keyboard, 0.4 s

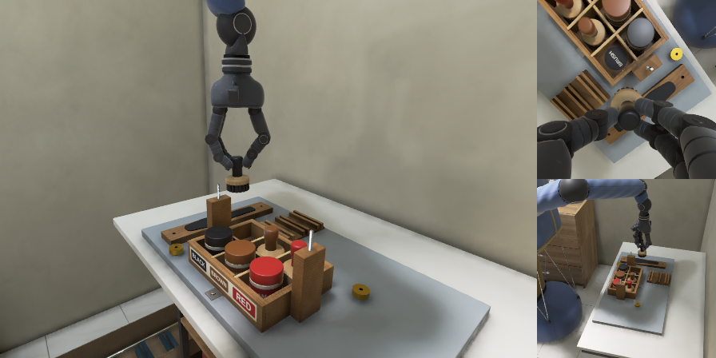R -63 168 648, 1 100 0, -100 1 6, 17, tips 0 -20 176, 15 19 178, -15 20 178. Base. Camera 376, 1 31 95, 100 -3 0

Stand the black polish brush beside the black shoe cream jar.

> d22 r10 s57 q32 x15 thumb 0 4 -1 index 0 -2 -2 middle 0 -2 -2
